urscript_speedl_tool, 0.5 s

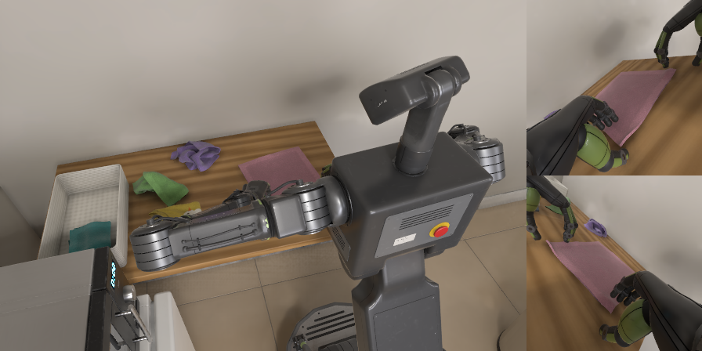R 195 931 874, -28 95 10, -67 -28 69, 48, tips 15 15 125, 21 78 125, 4 78 125, -12 78 122, -27 80 109. L -24 930 807, 17 95 25, -13 27 -95, 47, tips 15 -16 124, 21 -78 126, 4 -78 125, -12 -78 122, -27 -80 109. Base. Camera 1863, -2 71 71, 100 3 0

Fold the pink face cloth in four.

speedl(in_tool([-0.003, 0.023, -0.045, 0.10, -0.02, 0.12]), a=5) # right
rq_move(130) # right
set_thumb([0.000, 0.000, 0.000]) # right
set_index([0.000, 0.000, 0.000]) # right
set_middle([0.000, 0.000, 0.000]) # right
set_ring([0.000, 0.000, 0.000]) # right
set_little([0.000, 0.000, 0.000]) # right
speedl(in_tool([-0.002, -0.023, -0.044, -0.11, -0.03, -0.12]), a=5) # left
rq_move(130) # left
set_thumb([0.000, 0.000, 0.000]) # left
set_index([0.000, 0.000, 0.000]) # left
set_middle([0.000, 0.000, 0.000]) # left
set_ring([0.000, 0.000, 0.000]) # left
set_little([0.000, 0.000, 0.000]) # left
set_base([0.000, 0.000, 0.000])
